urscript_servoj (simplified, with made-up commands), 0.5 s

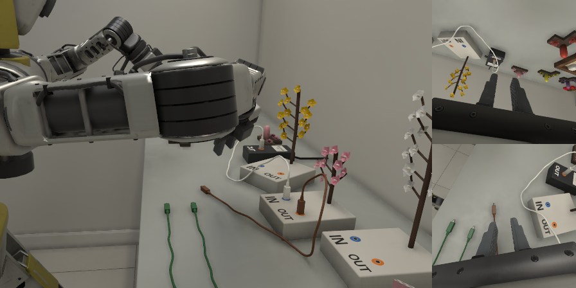R joints 103 42 -100 100 -62 54 -62, 472 -48 141, 9 60 -79, 91 28 32, 25. L joints 89 71 -61 135 -110 88 -121, 433 250 228, 71 -3 -71, 4 100 0, 25. Torso joints 361. Base. Camera 152 -779 385, 36 89 -29, 93 -37 4
right: servoj([1.8056, 0.7278, -1.7435, 1.7453, -1.0888, 0.9347, -1.0777])
right: rq_move(197)
left: servoj([1.5479, 1.2318, -1.0620, 2.3483, -1.9167, 1.5278, -2.1175])
left: rq_move(197)
set_torso([0.361])
set_base([0.000, 0.000, 0.0000])

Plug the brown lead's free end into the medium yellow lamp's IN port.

right: servoj([1.5871, 0.6291, -1.7177, 1.5761, -0.8912, 0.9336, -1.0561])
set_base([0.000, 0.000, -0.0001])
